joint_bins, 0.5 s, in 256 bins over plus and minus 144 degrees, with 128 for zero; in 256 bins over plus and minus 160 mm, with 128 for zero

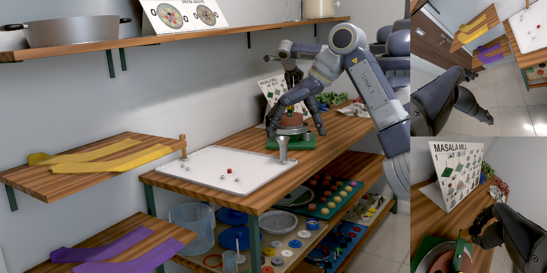R joints 67 90 -80 63 48 -101 90, 472 -610 238, 0 0 -100, -19 -98 0, 20, tips 14 28 124, 24 64 125, 6 62 125, -10 42 56, -22 41 51. L joints -93 -67 145 127 82 -114 20, 321 350 308, 0 0 -100, -100 0 0, 96, tips 15 12 123, 21 -106 124, 4 -106 125, -13 -107 122, -28 -104 102. Torso joints 580. Base. Camera 198 1249 567, 36 -89 -27, -93 -35 -9

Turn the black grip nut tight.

141 126 131 140 134 147 95 77 124 112 131 129 140 131 128 137 130 128 127 128 128 128 128 128 128 128 128 128 128 128 255 128 128 128 128 128 128 128 128 128 128 128 128 128 128 128 127 128 128 128
